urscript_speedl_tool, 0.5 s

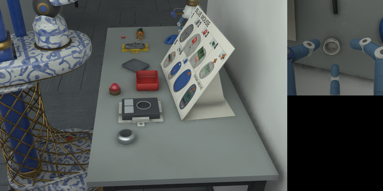R 208 614 1443, -1 100 1, 16 -1 99, 60, tips 0 -38 147, 33 19 146, -33 19 146. Base. Camera 701, -1 55 84, 100 1 0

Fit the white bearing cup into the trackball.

speedl(in_tool([-0.051, 0.006, 0.032, 0.00, 0.00, 0.00]), a=5)
rq_move(148)
set_thumb([0.000, 0.000, 0.000])
set_index([0.000, 0.000, 0.000])
set_middle([0.000, 0.000, 0.000])
set_base([0.000, 0.000, 0.000])
